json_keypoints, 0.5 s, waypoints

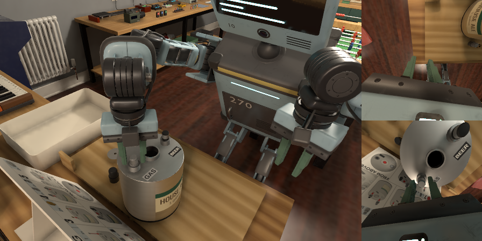R 633 -121 1031, 0 0 -100, -72 70 0, 32. L 476 184 1076, 0 0 -100, -27 -96 -1, 30. Base. Camera 889 169 1432, -67 -43 -61, -57 82 5
{"right": {"points": [632.1, -120.5, 1150.7, 651.0, -138.5, 1030.7, 614.0, -102.5, 1030.6]}, "left": {"points": [475.8, 183.3, 1196.1, 469.3, 159.9, 1076.0, 482.9, 207.9, 1076.2]}, "base": [0.0, 0.0, 0.000]}

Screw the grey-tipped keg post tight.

{"right": {"points": [632.6, -121.2, 1150.9, 656.4, -110.3, 1031.0, 609.3, -131.3, 1030.8]}, "left": {"points": [476.1, 183.5, 1195.9, 469.6, 160.1, 1075.8, 483.2, 208.1, 1076.0]}, "base": [-0.2, -0.1, 0.000]}
